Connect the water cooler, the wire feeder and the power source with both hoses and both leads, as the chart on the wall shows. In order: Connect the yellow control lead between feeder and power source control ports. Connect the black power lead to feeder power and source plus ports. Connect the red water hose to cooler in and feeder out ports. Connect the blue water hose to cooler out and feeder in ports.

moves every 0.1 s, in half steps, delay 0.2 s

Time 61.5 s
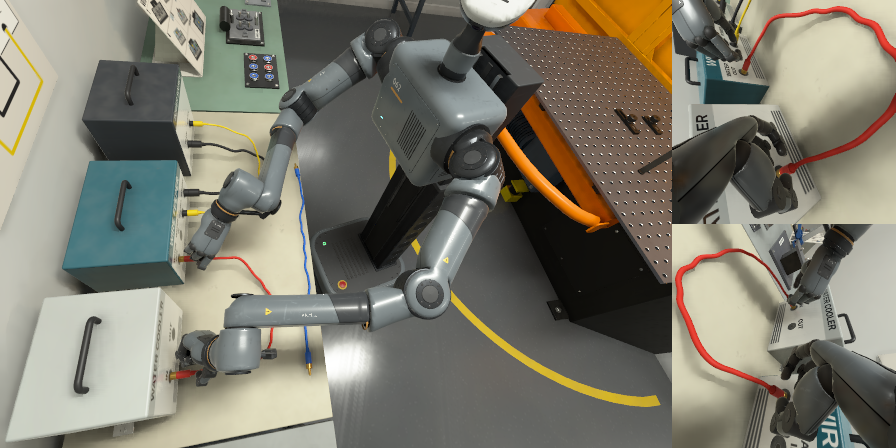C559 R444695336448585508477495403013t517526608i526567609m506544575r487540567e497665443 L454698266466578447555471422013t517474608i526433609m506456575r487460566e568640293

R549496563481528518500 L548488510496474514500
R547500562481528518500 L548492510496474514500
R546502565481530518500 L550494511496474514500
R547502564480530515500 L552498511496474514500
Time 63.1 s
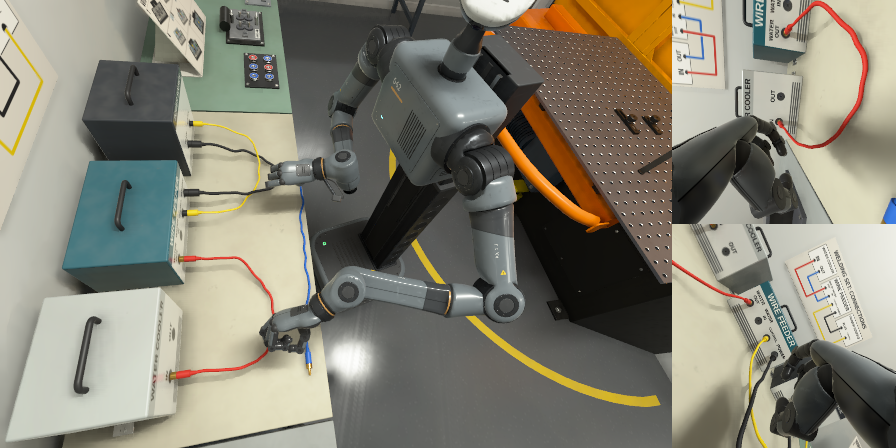C559 R487696395448579531416459464013t517526608i526567609m506544575r487540567e539688477 L502696274488572432599512496013t517474608i526433609m506456575r487460566e622661305

R548526566507534488500e633502490 L550530511514468517500
R549530564506532492500e617492496 L548534510513468514500
R546536561505530493500e580488506 L542536509512472514500
R536538553504524495500e550486515 L532538507509476510500
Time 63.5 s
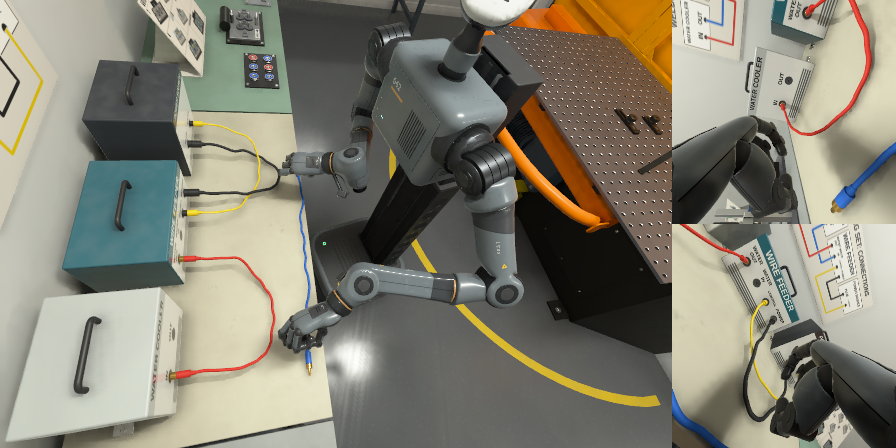C559 R497701410465582545406468485013t517526608i526567609m506544575r487540567e565689476 L514701276494578438595524522013t517474608i526433609m506456575r487460566e629669316

R528538542503516497500e546486513 L524534506506484507500
R519530528503510499500e543486507 L515526504503492503500
R513520514e529490504 L510518502
Re512494503
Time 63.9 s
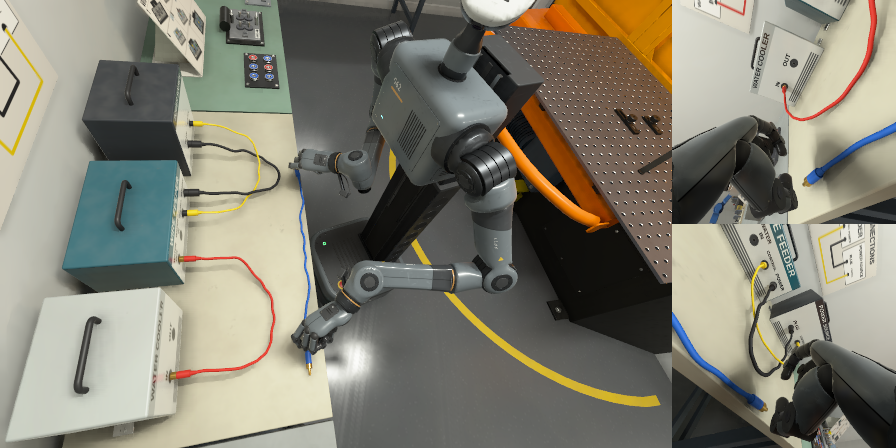C559 R505709421475582551404472499013t517526608i526567609m506544575r487540567e575685479 L520709278498582442588529537013t517474608i526433609m506456575r487460566e632673325

L500502500500500500500
hold
hold
R487510499 L493510497500498500500
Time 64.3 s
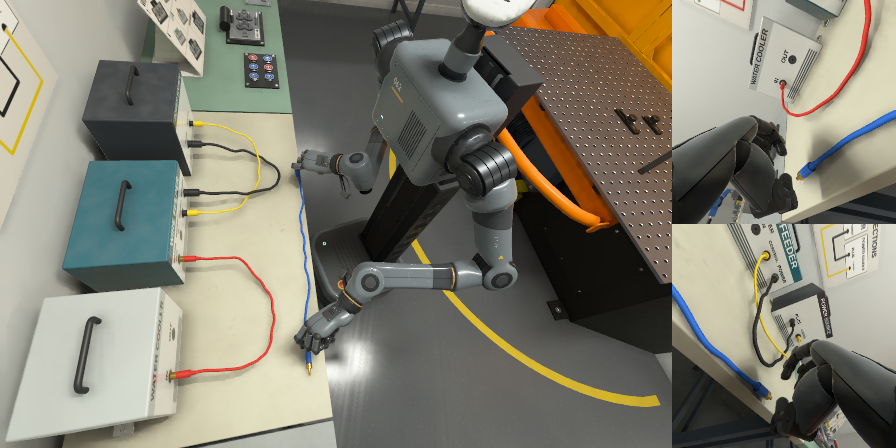C559 R506710422475582552404471500013t517526608i526567609m506544575r487540567e577685479 L521710278498582442588529538013t517474608i526433609m506456575r487460566e632673325

R477520497 L483524493
R474534495 L481538494500498500500
R476546496 L483548495500498500500
R486546498 L490544498500498500500
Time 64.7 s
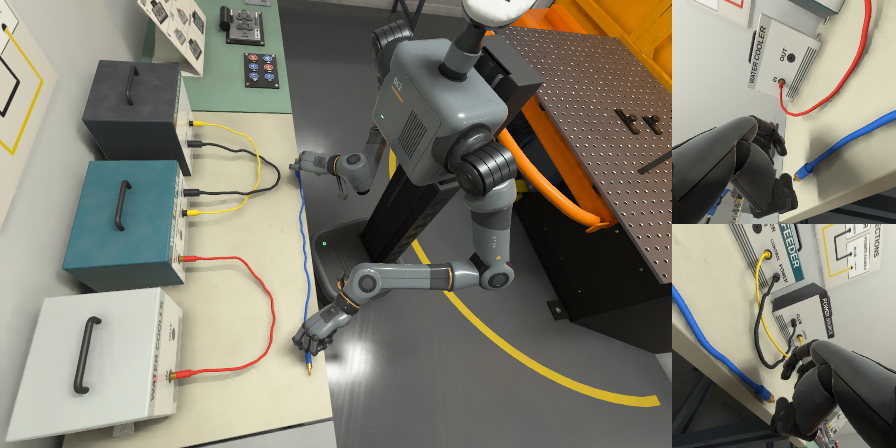C559 R503713421475582552404471500013t517526608i526567609m506544575r487540567e575686478 L519714277498582442587529539013t517474608i526433609m506456575r487460566e629676326

R496536500 L498536499
R500526500 L500524500
R500518500 L500516500
R500510500
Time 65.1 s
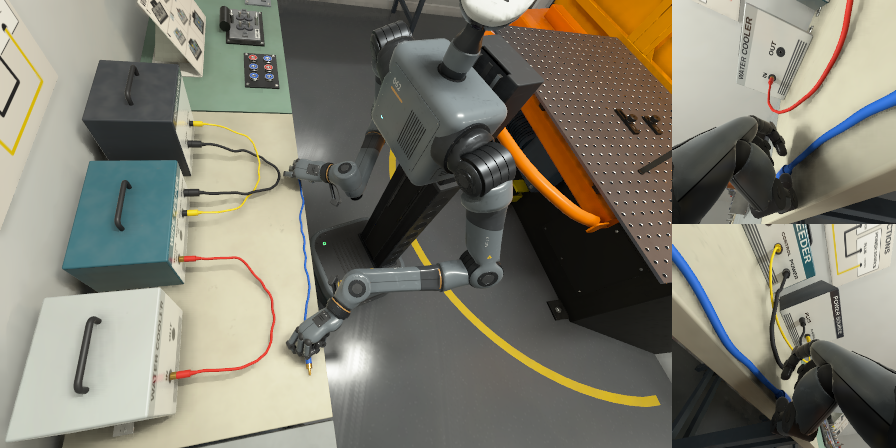C559 R500722421475582552404471500013t517526608i526567609m506544575r487540567e573686478 L517723276499582442587529540013t517474607i526433609m506456575r487460566e626678328

Lt502501501
hold
Rt500502500i500497500 Lt503498501i500503500
Rt500504500i500495500 Lt502496501i499505500
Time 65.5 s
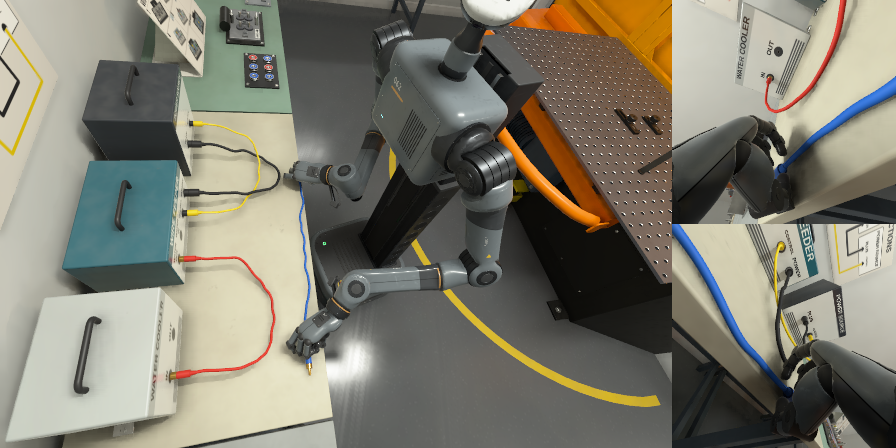C559 R501724421475582552404471500013t517526608i526567609m506544575r487540567e573686478 L517723277499582442587529540012t515473607i526433609m506456575r487460566e626678328

hold
R498502499500500500500t500503500i500495500 Li500505500
R498502499t500498500i499495500 L499508497i500505500
Rt500498499i499495500 Lt502499501i500505500
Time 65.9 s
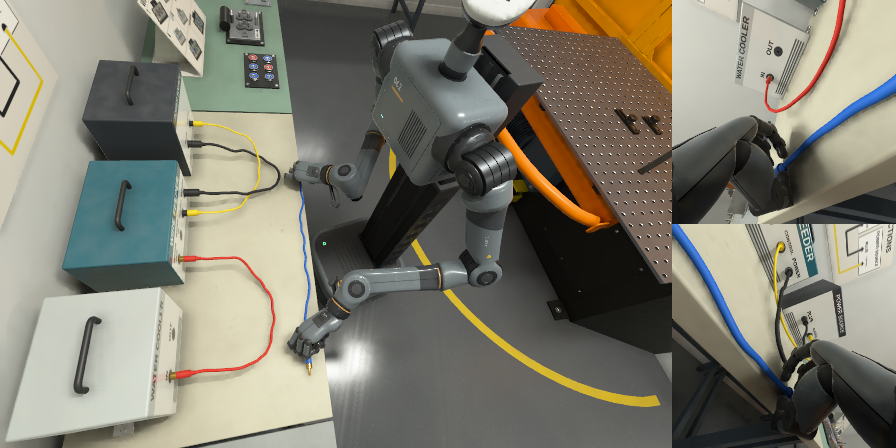C559 R501724421475582552404471500009t517528608i525563609m506544575r487540567e573686478 L518723277499582442587529540006t515469607i525438609m506456575r487460566e626678328

Ri499495500 Lt502498501i500505500
Ri499495500 Lt502497501i499505500
Ri499495500 Lt502497501i499505500
Ri499495500 Lt502497501i500505500
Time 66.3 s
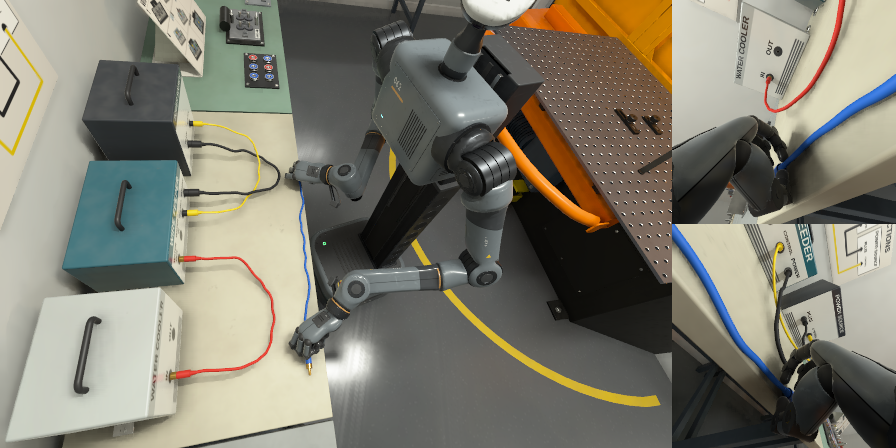C559 R500723421475582552404471500008t517526607i525558609m506544575r487540567e573686478 L517723277499582442587529540000t515467607i525445609m506456575r487460566e626678328

Ri499495500 Lt502498499i500503498
Ri499495500 Lt503491496i499509494m500500497r500500498
Ri500499500 Lt504486493i499514491r500500497
Rt501507498i500495497m500500499r500500499 Lt504485493i499515490m500500497
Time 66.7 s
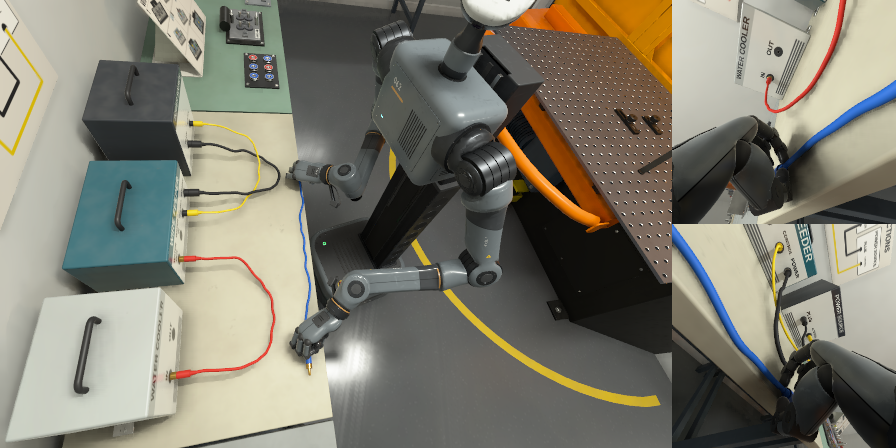C559 R500723421475582551404470500006t517526607i525554609m506544575r487540567e573686478 L517723277499582442587529540000t516466607i525447609m506456574r487460566e626678328

Rt501513496i499490494m500500497r500500497 Lm500500497r500500497
Rt502516494i499487492 Lm500500497r500500497
Rt502515494i499489494m500500497r500500497 Lm500500497
Rt502515494i499489494m500500497r500500497 Lm500500497r500500497
